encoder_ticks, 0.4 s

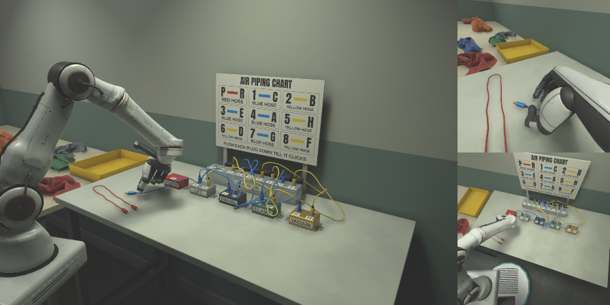R joints 31 25 109 -103 -67 119, 576 -85 29, -16 47 -87, 95 33 1, 10, tips 24 44 155, 25 89 157, 9 62 105, -14 57 94, -31 56 84. Torso joints 471. Base. Camera -599 -744 596, 93 22 -30, 24 -97 1
2404,2338,3285,875,1286,3404,10,24,44,155,25,89,157,9,62,105,-14,57,94,-31,56,84,471,0,0,2048

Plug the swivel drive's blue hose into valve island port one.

2392,2334,3314,886,1308,3373,10,25,44,155,25,89,157,9,62,105,-14,57,93,-30,56,84,471,0,0,2048
